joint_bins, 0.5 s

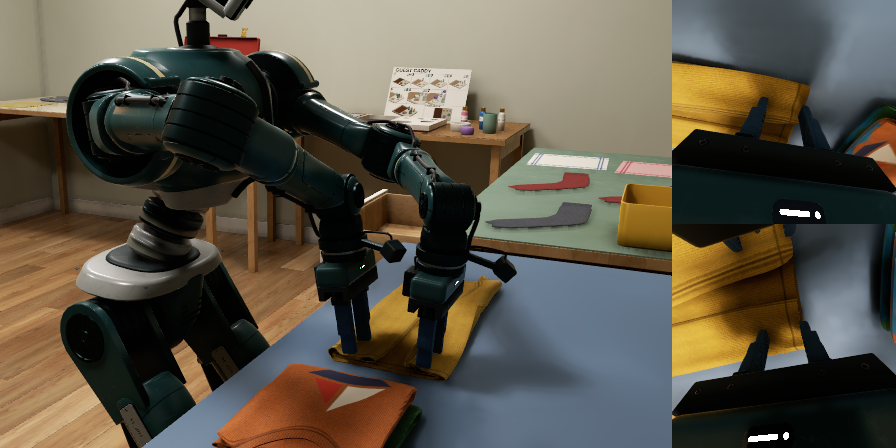R joints 99 37 -121 125 -109 66 -88, 371 -133 828, 17 -1 -99, 0 -100 1, 44. L joints 76 -18 -84 42 76 -89 -120, 482 -135 830, -7 1 -100, 0 -100 -1, 44. Torso joints 354. Base. Camera 746 -1079 1262, -38 89 -25, 92 40 1

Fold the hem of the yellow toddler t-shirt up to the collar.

126 127 127 127 126 127 129 101 126 127 127 125 127 130 126 102 128 128 128 128
